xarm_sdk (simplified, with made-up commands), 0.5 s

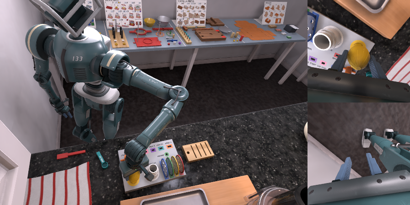R 3 -334 478, -8 26 -96, -21 94 28, 40. L 372 488 1019, 3 2 -100, 82 -58 1, 56. Base. Camera 630 595 1814, -64 -18 -74, -39 91 12
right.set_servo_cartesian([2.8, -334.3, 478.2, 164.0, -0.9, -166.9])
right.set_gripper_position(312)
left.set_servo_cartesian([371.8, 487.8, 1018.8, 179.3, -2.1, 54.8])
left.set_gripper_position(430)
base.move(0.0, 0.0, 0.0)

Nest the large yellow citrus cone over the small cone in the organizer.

right.set_servo_cartesian([2.9, -334.4, 478.1, 164.0, -0.9, -166.9])
left.set_servo_cartesian([371.9, 489.7, 1004.7, 179.2, -2.0, 55.1])
left.set_gripper_position(383)
